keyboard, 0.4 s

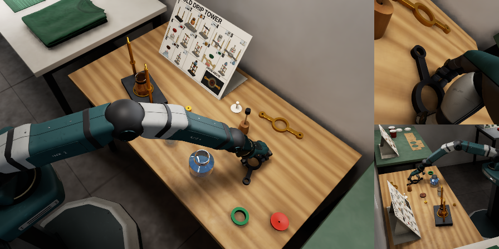R 248 950 490, 2 100 -6, 95 0 31, 57, tips 15 12 125, 24 83 125, 6 84 126. Base. Camera 966, 0 82 57, 100 0 0

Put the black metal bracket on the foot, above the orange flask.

> k3 q5 l1 x15 thumb -1 -1 0
